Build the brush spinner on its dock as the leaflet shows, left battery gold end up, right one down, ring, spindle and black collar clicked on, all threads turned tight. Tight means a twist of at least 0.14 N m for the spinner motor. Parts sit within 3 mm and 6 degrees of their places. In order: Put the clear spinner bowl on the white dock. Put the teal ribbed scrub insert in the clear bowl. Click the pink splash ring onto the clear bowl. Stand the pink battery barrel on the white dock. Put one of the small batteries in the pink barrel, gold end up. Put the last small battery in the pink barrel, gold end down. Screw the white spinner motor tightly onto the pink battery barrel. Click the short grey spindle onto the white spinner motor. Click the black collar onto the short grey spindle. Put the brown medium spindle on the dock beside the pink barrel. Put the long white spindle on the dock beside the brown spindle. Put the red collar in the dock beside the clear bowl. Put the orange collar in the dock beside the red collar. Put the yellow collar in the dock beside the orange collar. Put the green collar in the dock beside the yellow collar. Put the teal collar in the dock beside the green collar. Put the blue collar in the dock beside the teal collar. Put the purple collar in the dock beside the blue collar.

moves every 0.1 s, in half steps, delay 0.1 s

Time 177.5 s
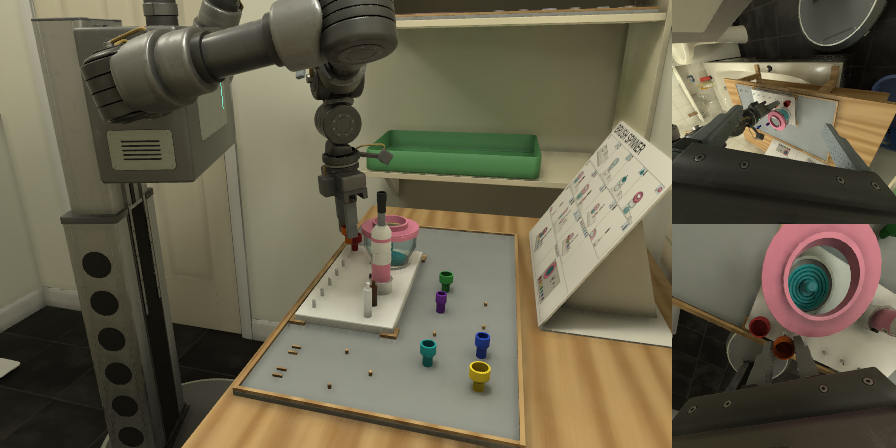C520 R504591484508600503539500408027e507494428 L488529551493580441553553566110e457431561

hold
hold
R500508500
R500516500
R500520500
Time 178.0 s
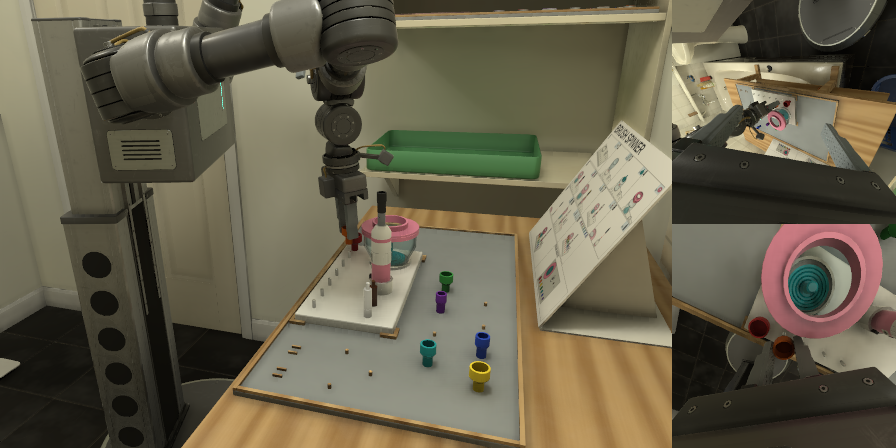C520 R504592484508600503539500408027e507496428 L488529551493580441553553566110e457431561

R500518500
R500516500
R498516501
hold
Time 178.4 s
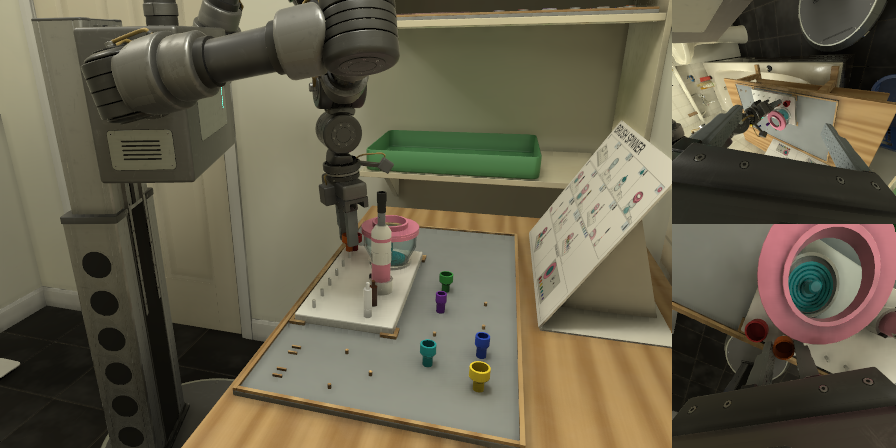C520 R504596484508600503539500408027e508499429 L488529551493580441553553566110e457431561

hold
hold
R500506500
R500510500
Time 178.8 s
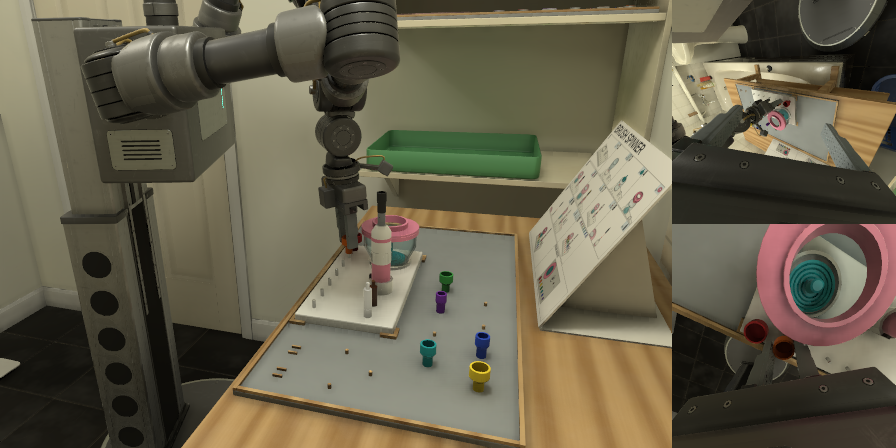C520 R504596484508600503539500408027e508499429 L488529551493580441553553566110e457431561

R500514500
R500512500
hold
R500502500500500500510
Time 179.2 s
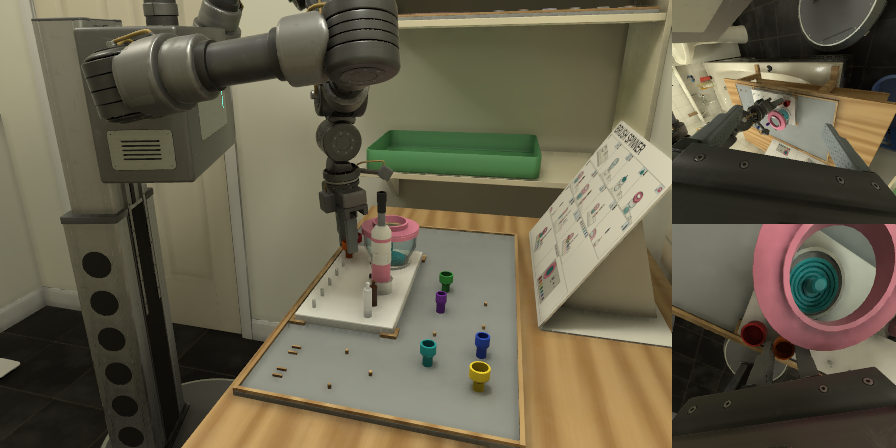C520 R504599484508600503539500408027e508502429 L488529551493580441553553566110e457431561

R498500501500500500507
hold
R500500500
hold
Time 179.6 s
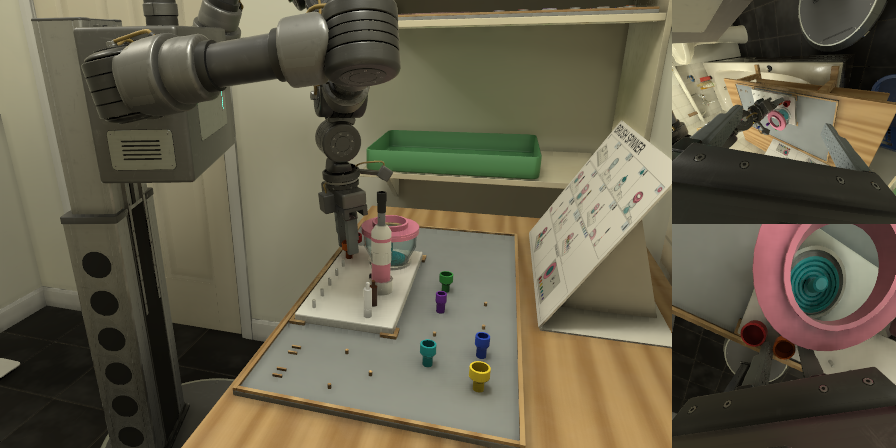C520 R504599484508600503539500408034e508502429 L488529551493580441553553566110e457431561

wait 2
R500488500
R500472500
R498448496
R497432486
